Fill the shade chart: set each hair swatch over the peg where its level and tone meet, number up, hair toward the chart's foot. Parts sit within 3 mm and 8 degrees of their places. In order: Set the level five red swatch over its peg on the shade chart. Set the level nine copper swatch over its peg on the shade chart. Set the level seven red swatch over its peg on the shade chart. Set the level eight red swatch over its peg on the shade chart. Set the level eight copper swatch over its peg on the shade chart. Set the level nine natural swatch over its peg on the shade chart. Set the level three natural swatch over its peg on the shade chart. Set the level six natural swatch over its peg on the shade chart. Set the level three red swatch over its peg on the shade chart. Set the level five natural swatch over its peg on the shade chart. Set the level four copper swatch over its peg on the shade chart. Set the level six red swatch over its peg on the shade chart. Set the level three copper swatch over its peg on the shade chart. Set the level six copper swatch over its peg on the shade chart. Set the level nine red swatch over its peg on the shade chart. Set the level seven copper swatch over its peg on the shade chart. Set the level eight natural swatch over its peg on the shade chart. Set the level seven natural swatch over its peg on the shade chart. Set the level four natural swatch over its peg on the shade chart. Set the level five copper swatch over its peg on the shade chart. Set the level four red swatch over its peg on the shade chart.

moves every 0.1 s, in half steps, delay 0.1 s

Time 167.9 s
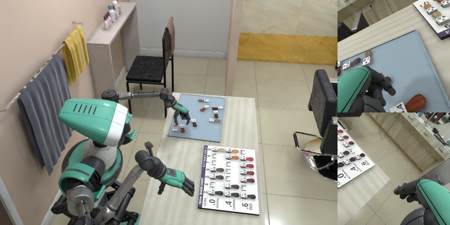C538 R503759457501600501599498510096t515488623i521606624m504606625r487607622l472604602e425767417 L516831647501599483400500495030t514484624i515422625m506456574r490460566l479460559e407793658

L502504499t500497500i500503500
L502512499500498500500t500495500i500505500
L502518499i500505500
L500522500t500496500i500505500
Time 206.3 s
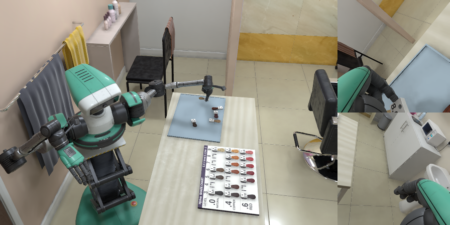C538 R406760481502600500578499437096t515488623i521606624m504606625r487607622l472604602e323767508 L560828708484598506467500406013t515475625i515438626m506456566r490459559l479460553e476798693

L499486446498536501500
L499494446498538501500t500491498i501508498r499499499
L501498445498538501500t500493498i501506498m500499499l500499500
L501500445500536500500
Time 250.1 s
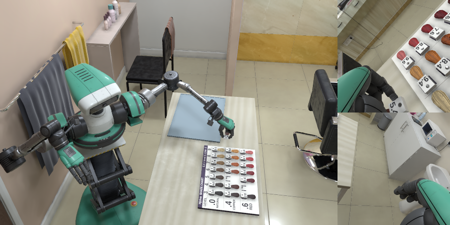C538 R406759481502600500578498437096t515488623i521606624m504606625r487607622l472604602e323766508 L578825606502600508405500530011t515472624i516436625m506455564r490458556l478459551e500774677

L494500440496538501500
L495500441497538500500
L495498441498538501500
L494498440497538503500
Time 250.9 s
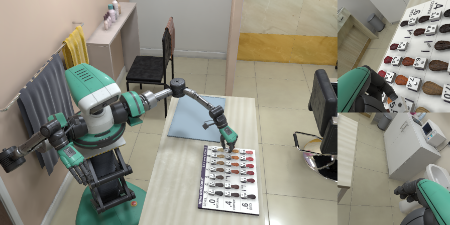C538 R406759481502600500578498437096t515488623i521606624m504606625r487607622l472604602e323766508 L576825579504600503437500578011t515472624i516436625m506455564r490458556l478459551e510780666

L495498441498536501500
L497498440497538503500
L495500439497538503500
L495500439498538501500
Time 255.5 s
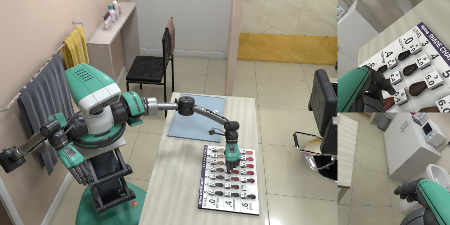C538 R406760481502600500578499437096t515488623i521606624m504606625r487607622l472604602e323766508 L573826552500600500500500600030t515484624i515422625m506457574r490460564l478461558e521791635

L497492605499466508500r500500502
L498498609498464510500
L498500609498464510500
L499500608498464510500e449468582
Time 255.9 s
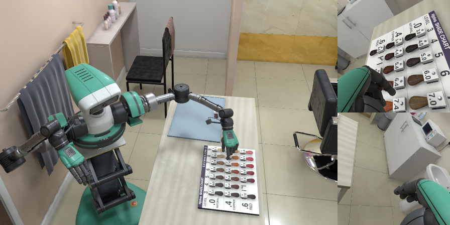C538 R406759481502600500578499437096t515488623i521606624m504606625r487607622l472604602e323767508 L572825575495600498473501596029t515484624i515423625m506457574r490460566l479461560e515784657

L499498608498464510500
L499498611496466508500
L499502611496466508500
L498500609496464508500
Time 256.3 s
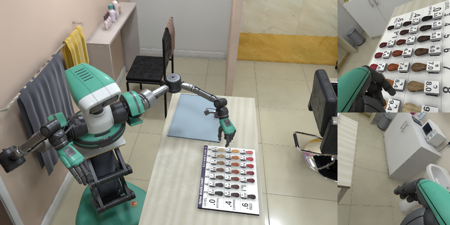C538 R406759481502600500578498437096t515488623i521606624m504606625r487607622l472604602e323766508 L572825598490599493449501586029t515484624i515423625m506457574r490460566l479461560e503777674

L498498609495464507500
L498498609495466507500
L498500609495466507500
L499500611494464505500
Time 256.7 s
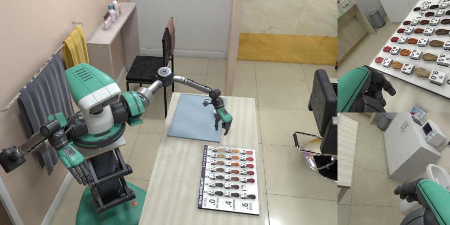C538 R406759481502600500578498437096t515488623i521606624m504606625r487607622l472604602e323766508 L572824622487598486428500569029t515484624i515423625m506457574r490460566l479461560e490772685

L499498611494464505500
L498498609494464505500
L498500609495464504500
L498500609495464504500
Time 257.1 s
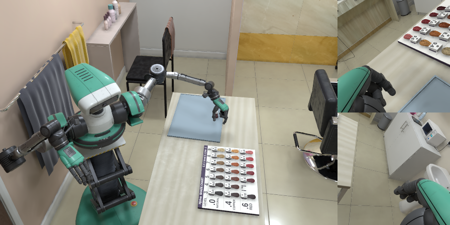C538 R406759481502600500578498437096t515488623i521606624m504606625r487607622l472604602e323766508 L572824646489597478411500547029t515484624i515423625m506457574r490460566l479461560e478770692

L498500609493466504500
L497504605493468501500
L496510598494468502500
L497520583494472502500
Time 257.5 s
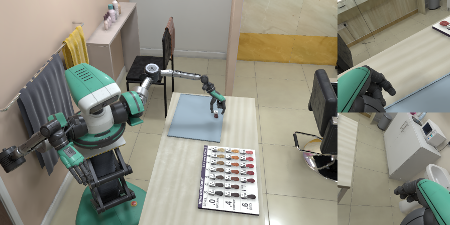C538 R406759481502600500578498437096t515488623i521606624m504606625r487607622l472604602e323766508 L572825669494595470403501522029t515484624i515423625m506457574r490460566l479461560e470771695

L497526568496478501500
L499524548497484500500
L499518533500490500500
L500510518500494500500
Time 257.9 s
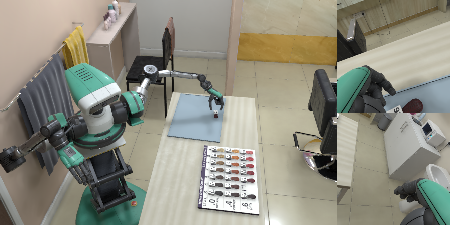C538 R406759481502600500578498437096t515488623i521606624m504606625r487607622l472604602e323766508 L572830682498594466400500507029t515484624i515423625m506457574r490460566l479461560e466774697

L499504508
L500502503
hold
hold
hold
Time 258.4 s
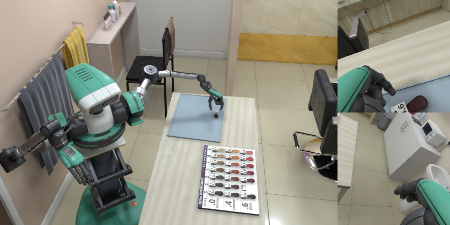C538 R406759481502600500578498437096t515488623i521606624m504606625r487607622l472604602e323766508 L572831684498594466400500506029t515484624i515423625m506457574r490460566l479461560e466775697

L500514503500496500500t500495500i500505500
L500528503
L500528503i500505500
L501520502500498500500t500496500i500505500
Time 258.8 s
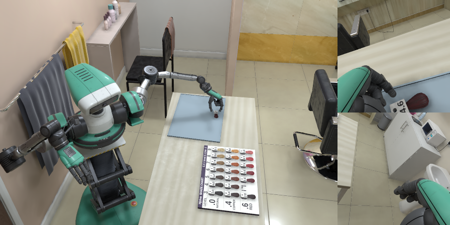C538 R406759481502600500578498437096t515488623i521606624m504606625r487607622l472604602e323766508 L572835684499594466400500504023t515480624i515427625m506457574r490460566l479461560e466776697

L500510500t500496500i500505500
Li500505500
Lt500496500i500505500
Lt500496500i500505500
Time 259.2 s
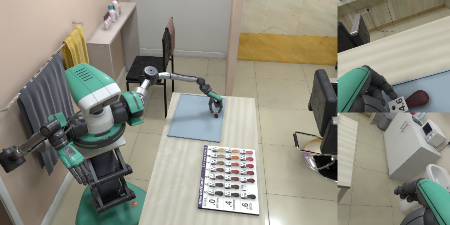C538 R406759481502600500578498437096t515488623i521606624m504606625r487607622l472604602e323766508 L572837684499594466400500503017t515476624i515432625m507457574r490460566l479461560e466777697

Lt500496500i500505500
Lt499496500i500505500
Lt500497499i501504499
L500496500t500493498i501508497m500500498r500500498l500499498
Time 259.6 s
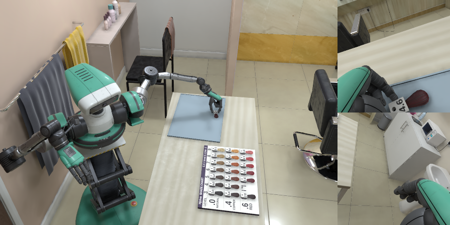C538 R406759481502600500578498437096t515488623i521606624m504606625r487607622l472604602e323766508 L572837684499594466400500503013t515474625i515435626m507457574r490460566l479461560e466777697

L500482500t501488497i502512496m500500497r500500497l500500497
L500462500t501487496m500500497l501500497
L500436500t502486497i502511497m500500497r500500497l501500497e496468495
L500424500i502512497m500500497r500500497e496462493
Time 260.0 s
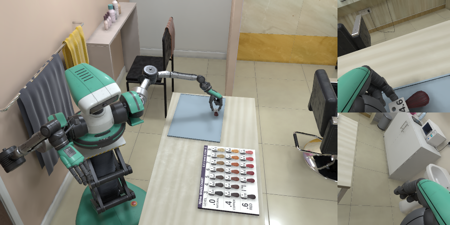C538 R406759481502600500578498437096t515488623i521606624m504606625r487607622l472604602e323766508 L572832684499594466400500503011t515473624i515437625m507457571r490460563l479461557e466775697

L500442500t501488497m500500497l500500498
L500470500m500500497r500500497l500500498
L500490500
Lm500500497r500499497l500499498
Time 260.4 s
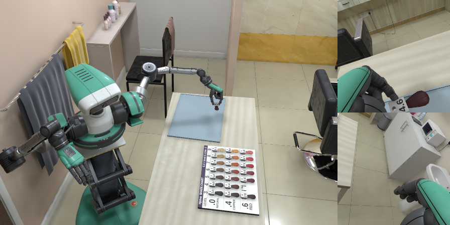C538 R406759481502600500578498437096t515488623i521606624m504606625r487607622l472604602e323767508 L572821684499594466400500503011t515472624i516436626m507456567r490460560l479461554e465769696

hold
Lm500500497r500499498l500499498
hold
B504497500
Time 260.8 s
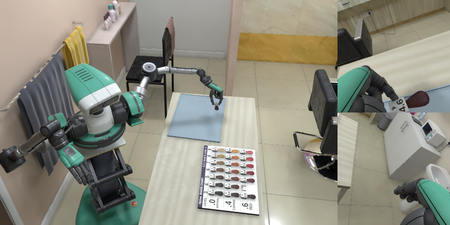C538 R406759481502600500578498437096t515488623i521606624m504606625r487607622l472604602e323767508 L572821684499594466400500503011t515472624i516436626m507456564r490459557l479460552e465769696

Lm500499499r500499499l500499499 B511491501
B519484502
B526478502
Lt502488497r499499499 B533473503
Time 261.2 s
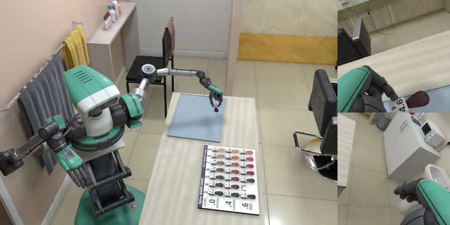C538 R405759475502600499578498438096t515488623i521606624m504606625r487607622l472604602e322767502 L571822678499594465400500503012t515472624i516436626m507455563r490458556l478459551e464769690

B537469504
B540467504
B541466503
B541466503
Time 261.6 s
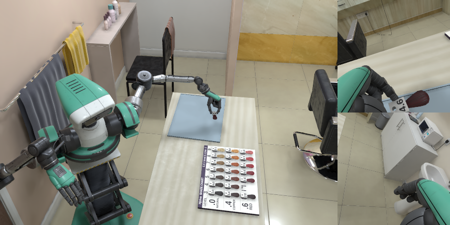C538 R402759453502600500579498438096t515488623i521606624m504606625r487607622l472604602e319767481 L566821658499594466400500502012t516472624i516436626m507455563r490457556l478459551e459769671

B540467504
B536470504
B531474503
B525479502
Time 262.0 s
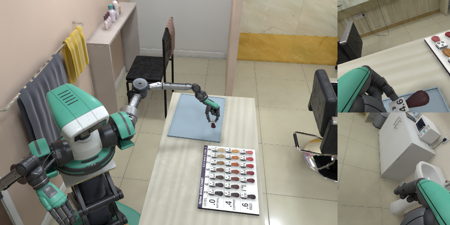C538 R400760431502600500579499439096t515488623i521606624m504606625r487607622l472604602e317767459 L561821638500594466400500501012t516472624i516436626m507455563r490457556l478459551e455769650

B518485501
B509492501
hold
L501502507
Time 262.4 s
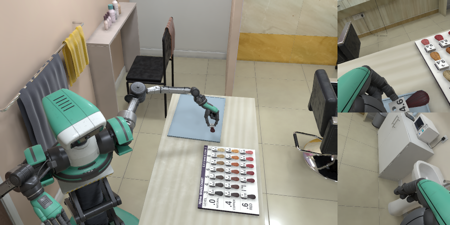C538 R399760423502600500580499440096t515488623i521606624m504606625r487607622l472604602e315767448 L559821631500594466400500500012t516472624i516436626m507455563r490457556l478459551e452769640

hold
hold
hold
L500498479502496499500
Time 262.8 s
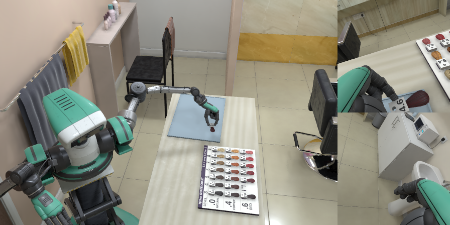C538 R399760424502600500580498440096t515488623i521606624m504606625r487607622l472604602e315767448 L560821632500594466400500500012t516472624i516436626m507455563r490457556l478459551e452769640

L502496459500490497500
L503496445500488497500e487482497
L504496439503488497500e486530509
L505496438502486496500e490548513
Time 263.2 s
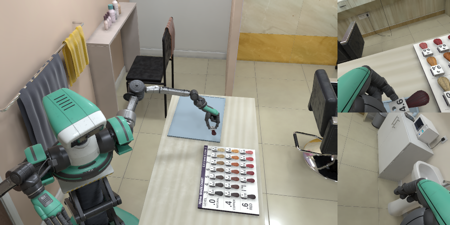C538 R399759424502600500580498439096t515488623i521606624m504606625r487607622l472604602e315767448 L560821622504594467400502493012t516472624i516436626m507455563r490457556l478459551e451766640

L509494427502480496500e498508501
L511494410503476495500e512454487
L512498399500474494500e528434477
L513498398500472494500e541444474
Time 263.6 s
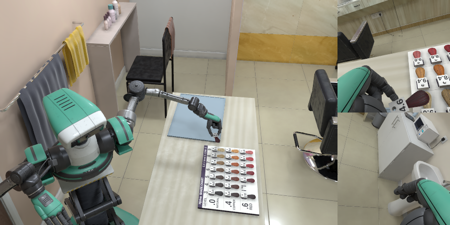C538 R399759424502600500580498439096t515488623i521606624m504606625r487607622l472604602e315767448 L562820605512595470403506478012t516472624i516436626m507455563r490457556l478459551e451767640

R500500500 L517502399499470496500e555468475
L521500401499468496500e567490475
L524500404497466497500e579506473
L525500406496464495500
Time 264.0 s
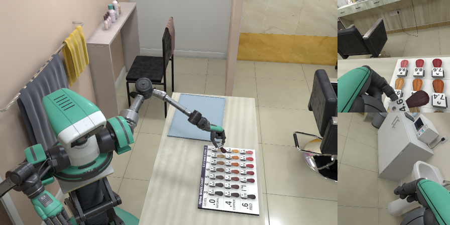C538 R399759424502600500580498439096t515488623i521606624m504606625r487607622l472604602e315767448 L566819583522594474410509457012t516472624i516436626m507455563r490457556l478459551e462759634

L528500409496464495500
L530504412496464498500
L531506416496464501500
L531506419497464500500
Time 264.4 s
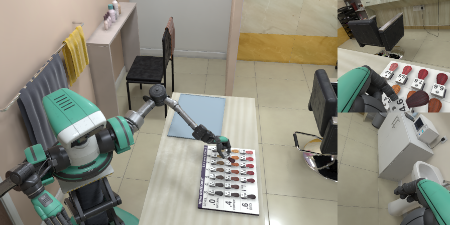C538 R399759424502600500580498439096t515488623i521606624m504606625r487607622l472604602e315767448 L572820563530593477425508434012t516472624i516436626m507455563r490457556l478459551e482764624

L532506423497464500500
L532508426494464500500
L533510428496464501500
L533512428497466500500
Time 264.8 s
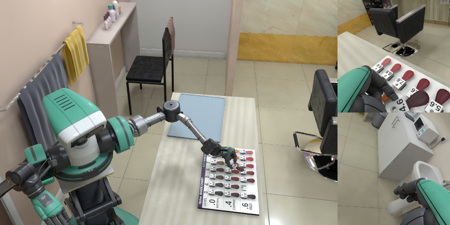C538 R399759424502600500580498439096t515488623i521606624m504606625r487607622l472604602e315767448 L579821547535592483446505416012t516472624i516436626m507455563r490457556l478459551e500779608

L530516430497466500500
L530520436497468500500
L528524443498472501500
L524524451498476501500e508518404
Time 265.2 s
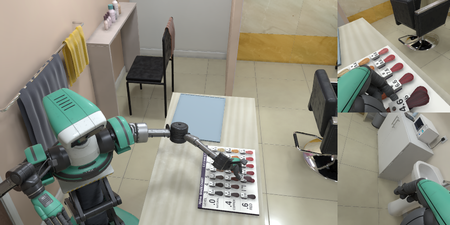C538 R399759424502600500580498439096t515488623i521606624m504606625r487607622l472604602e315767448 L586826533536593490468502405012t516472624i516436626m507455563r490457556l478459551e509796583

L519520463499482498500
L513512476499488498500
L507508486499494498500
hold
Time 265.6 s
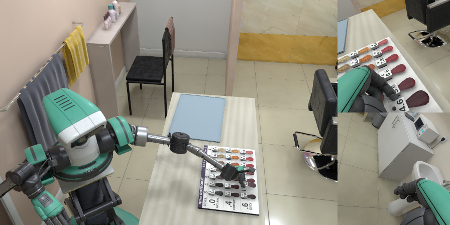C538 R399759424502600500580498439096t515488623i521606624m504606625r487607622l472604602e315767448 L589830525536593494481501402012t516472624i516436626m507455563r490457556l478459551e510799566

L502500499
hold
L500500500500498500500
hold
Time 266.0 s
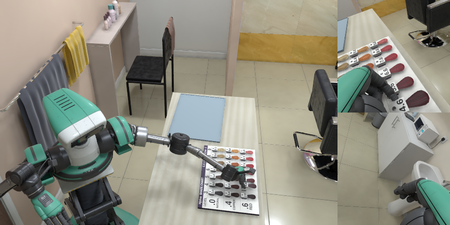C538 R399759424502600500580498439096t515488623i521606624m504606625r487607622l472604602e315767448 L590830525537593494481501402012t516472624i516436626m507455563r490457556l478459551e510799565

hold
L497500503
L494502505500498500500
L495506504
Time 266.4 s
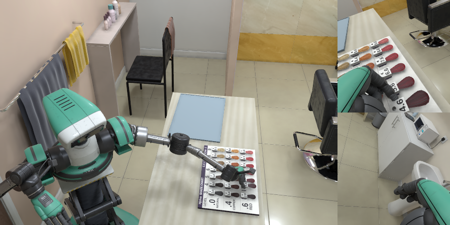C538 R399759424502600500580498439096t515488623i521606624m504606625r487607622l472604602e315767448 L589830525537593494482501402012t516472624i516436626m507455563r490457556l478459551e510799564

L498508501
L500510500
L500512500
L500516500
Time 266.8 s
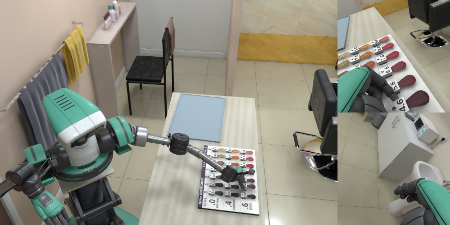C538 R399759424502600500580498439096t515488623i521606624m504606625r487607622l472604602e315767448 L589833526537593494482501402012t516472624i516436626m507455563r490457556l478459551e509800565

L499518498
L499512498
L500504500
L500500503
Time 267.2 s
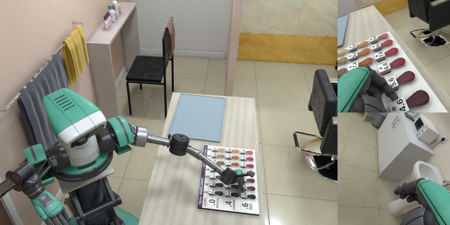C538 R399759424502600500580498439096t515488623i521606624m504606625r487607622l472604602e315767448 L589836525537593494483501402012t516472624i516436626m507455563r490457556l478459551e509801565

L500500506
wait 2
Lt501491498i501509497
L500500500t500497499i500503499
Lt500501500i500499500
Lt500501500
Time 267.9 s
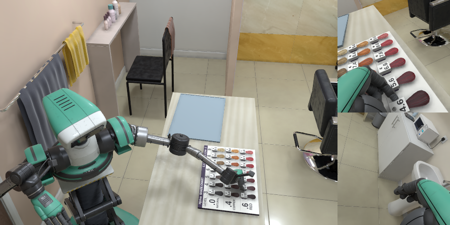C538 R399759424502600500580498439096t515488623i521606624m504606625r487607622l472604602e315767448 L589836526537593494482501402012t516473624i516437625m507455563r490457556l478459551e509801565

Lt500502500i500498500
Lt500502500i500498500
Lt500506500i500493500m500500502r500501501l500501501
L500496500t499512500i500488500m500501506r501503503
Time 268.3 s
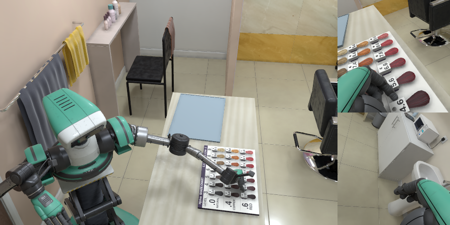C538 R399759424502600500580498440096t515488623i521606624m504606625r487607622l472604602e315767448 L589836526537593494483501402016t516475624i516434626m507455563r490457556l478459551e509801565

L500482500t499513500r500502506l500501504
L499464498t499507500m499500506r500501504
L494456487t499500500i499498500m499500506r500500503l501501506
L487458472t500497500r500499504
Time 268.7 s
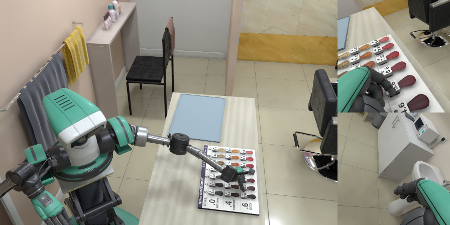C538 R399759424502600500580498439096t515488623i521606624m504606625r487607622l472604602e315767448 L589831525537593494483501402033t515487624i516423626m506456570r490460561l478460554e509800565

L476458450t500497500l501501504
L470454434r500499503e497476450
L469452429r500500502e498450454
L471450438m500500501e499434459
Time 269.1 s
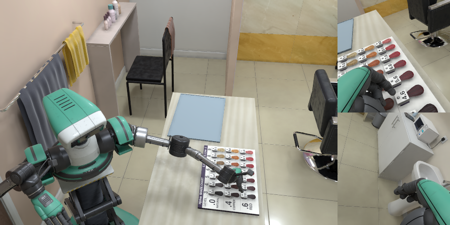C538 R399759424502600500580498439096t515488623i521606624m504606625r487607622l472604602e315767448 L583821514537593494482501402030t515484624i515422626m506456574r490459565l479461559e509796557

L473452447r500501501e495436463
L477456451500500500500e491446461
L482464460e489460465
L487474469e490474472
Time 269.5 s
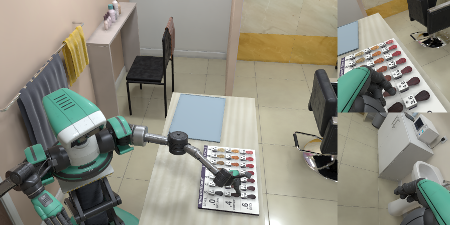C538 R399759424502600500580498439096t515488623i521606624m504606625r487607622l472604602e315766448 L578812502537593495483501402030t515484624i515422626m506457574r490460566l479461559e508783549

L492484481e493484482
L495492491
hold
hold
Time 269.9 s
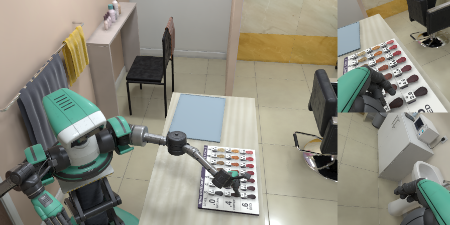C538 R399759424502600500580498439096t515488623i521606624m504606625r487607622l472604602e315767448 L576808498537593494483501402030t515484624i515422626m506457574r490460566l479461559e506779544

hold
hold
hold
hold
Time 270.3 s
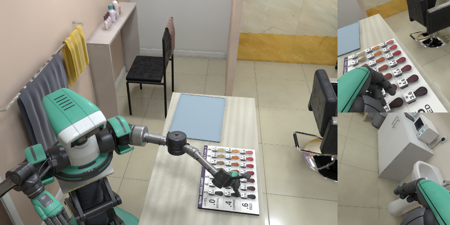C538 R399759424502600500580498439096t515488623i521606624m504606625r487607622l472604602e315766448 L576808498537593494482501402030t515484624i515422626m506457574r490460566l479461559e506779544

hold
hold
hold
hold
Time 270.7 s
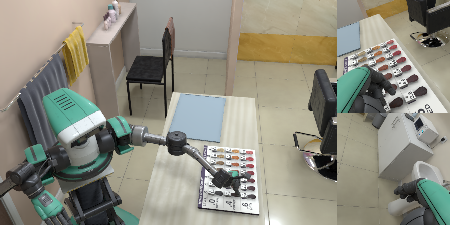C538 R399759424502600500580498439096t515488623i521606624m504606625r487607622l472604602e315766448 L576808499537593494482501402030t515484624i515422626m506457574r490460566l479461559e506779544

done
